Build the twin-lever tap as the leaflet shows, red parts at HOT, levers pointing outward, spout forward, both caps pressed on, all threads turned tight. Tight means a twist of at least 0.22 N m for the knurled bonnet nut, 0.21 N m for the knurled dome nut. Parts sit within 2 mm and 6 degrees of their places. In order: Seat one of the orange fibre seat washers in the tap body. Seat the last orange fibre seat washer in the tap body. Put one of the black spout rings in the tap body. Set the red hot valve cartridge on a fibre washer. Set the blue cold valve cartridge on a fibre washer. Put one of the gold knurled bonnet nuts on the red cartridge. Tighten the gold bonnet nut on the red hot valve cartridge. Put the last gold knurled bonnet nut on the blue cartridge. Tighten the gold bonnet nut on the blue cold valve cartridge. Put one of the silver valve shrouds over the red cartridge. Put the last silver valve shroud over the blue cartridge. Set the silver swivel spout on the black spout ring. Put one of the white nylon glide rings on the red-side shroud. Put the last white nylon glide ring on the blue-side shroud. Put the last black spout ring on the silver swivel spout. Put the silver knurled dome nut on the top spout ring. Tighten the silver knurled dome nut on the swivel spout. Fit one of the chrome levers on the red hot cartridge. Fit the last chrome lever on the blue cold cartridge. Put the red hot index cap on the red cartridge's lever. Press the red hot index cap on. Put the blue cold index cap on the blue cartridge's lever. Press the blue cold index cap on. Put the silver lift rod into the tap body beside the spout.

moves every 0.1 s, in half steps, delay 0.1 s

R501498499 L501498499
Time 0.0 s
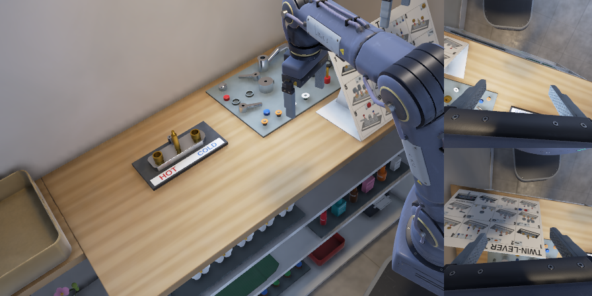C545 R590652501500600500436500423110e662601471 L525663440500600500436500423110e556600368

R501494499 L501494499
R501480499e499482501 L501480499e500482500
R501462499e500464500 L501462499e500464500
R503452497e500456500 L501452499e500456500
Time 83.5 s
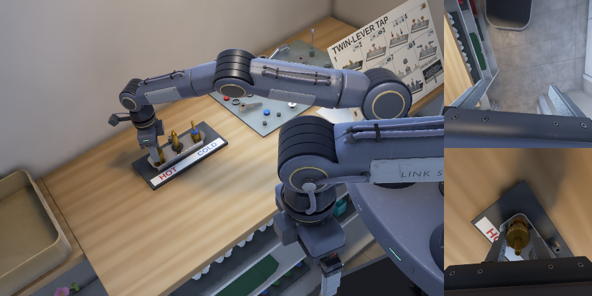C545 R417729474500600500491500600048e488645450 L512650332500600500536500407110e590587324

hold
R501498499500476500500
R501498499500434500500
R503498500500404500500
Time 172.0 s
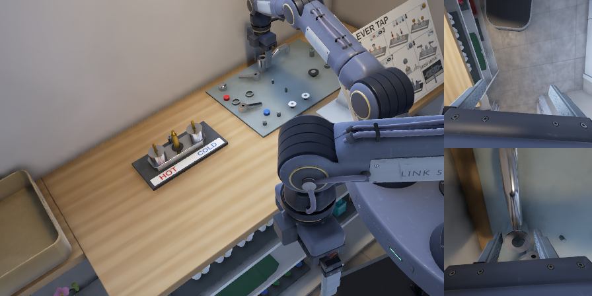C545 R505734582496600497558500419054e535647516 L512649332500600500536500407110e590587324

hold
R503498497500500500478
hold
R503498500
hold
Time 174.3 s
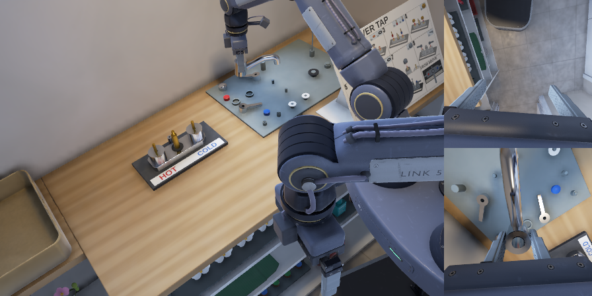C545 R481708538497600499498499400040e528610489 L512650332500600500536500407110e590587324

R441482414499536499500
R439484413499536499500
R437486413499538499500
R437486416500538497500
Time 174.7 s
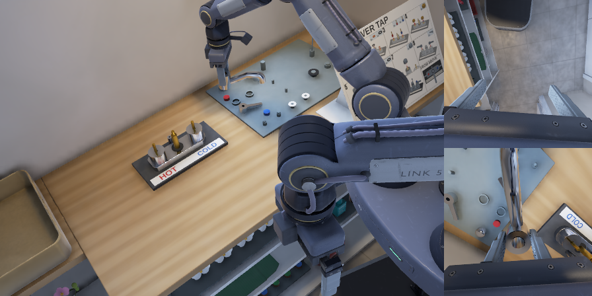C545 R469705522498600499474499404040e523607480 L512649332500600500536500407110e590587324

R435488417500536497500
R432490417499536499500
R430492420500538500500
R428494421500538500500e453520453
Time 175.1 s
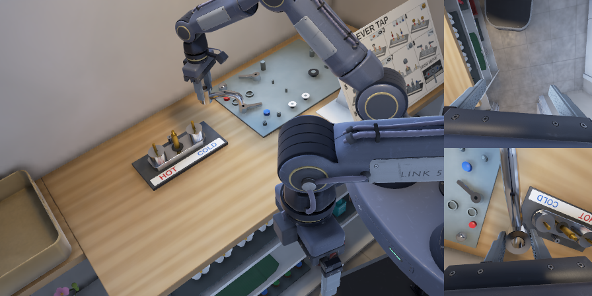C545 R452704503499600500445499416040e516608472 L512649332500600500536500407110e590587324

R426496422500538500500e451526453
R429500427499536499500
R433506437500532500500
R445512451500528500500
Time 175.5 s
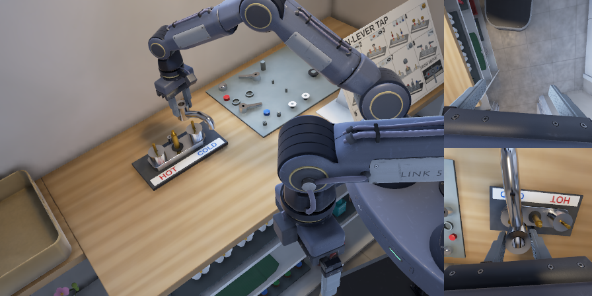C545 R436705488500600500426500433040e505615463 L512650332500600500536500407110e590587324

R464514466500520500500
R478516479500514500500
R491510492
hold
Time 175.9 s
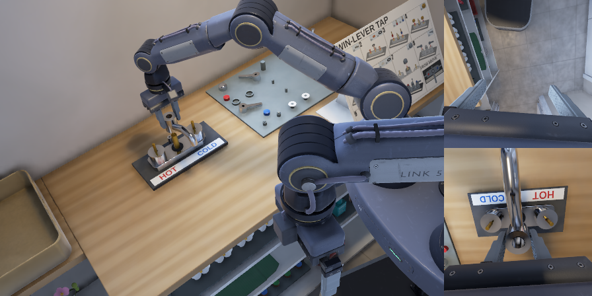C545 R432709484500600500420500440040e501620460 L512650332500600500536500407110e590587324

hold
hold
R501504499499500499500
R500512500
R500518500
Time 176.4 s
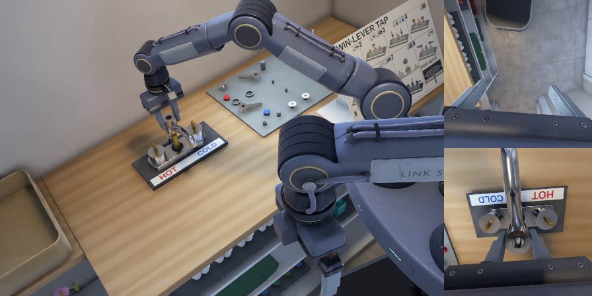C545 R431710484500600500420500440040e500622460 L512649332500600500536500407110e590587324

R503518500
R504516498
R504512498
hold
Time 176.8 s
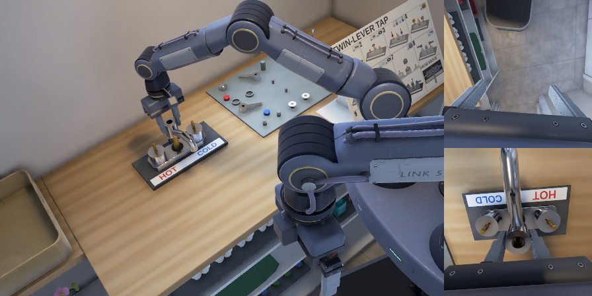C545 R431714484500600500420500440040e499623460 L512649332500600500536500407110e590587324

hold
hold
R503502500
R503500500
R504498501
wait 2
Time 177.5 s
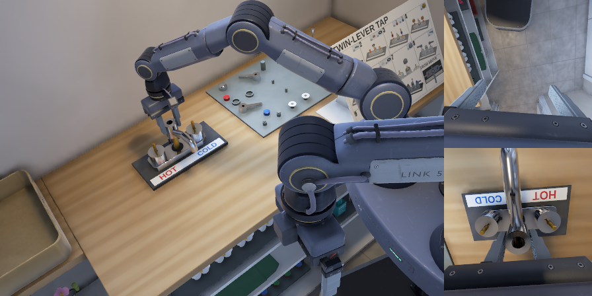C545 R431714485500600499420500440040e499623460 L512650332500600500536500407110e590587324

R501498501
R500498500
R500498497
R501498496
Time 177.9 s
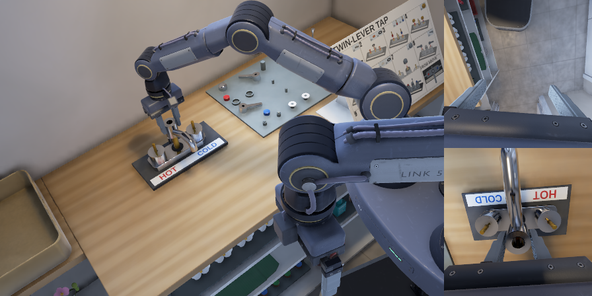C545 R431714485500600500420500440040e499624460 L512649332500600500536500407110e590587324

R503498494
R504498496
R506498497
R507498498
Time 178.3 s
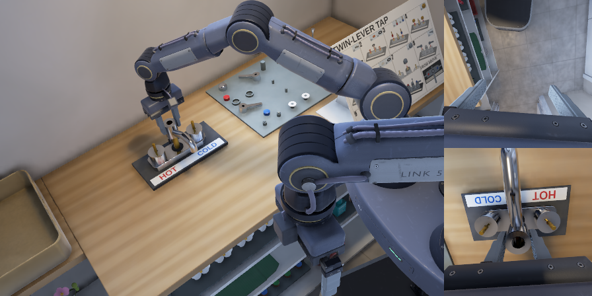C545 R431714484500600500420500440040e499623460 L512650332500600500536500407110e590587324

R507498501
hold
R502496504
R500496503
